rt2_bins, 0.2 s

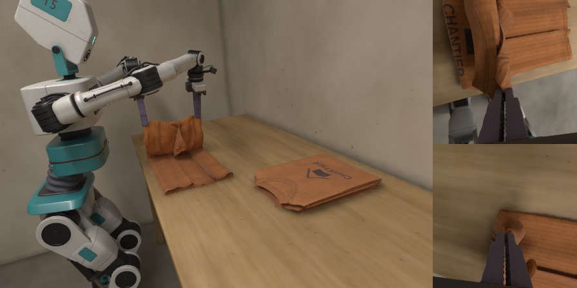R 544 65 991, -4 25 -97, 11 -96 -25, 4. L 309 50 993, 4 -34 -94, 10 -93 34, 4. Base. Camera 358 -1217 1284, 19 93 -32, 97 -23 -10

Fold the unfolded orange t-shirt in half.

0 127 133 128 129 127 130 252 127 130 128 128 128 130 255 128 128 127
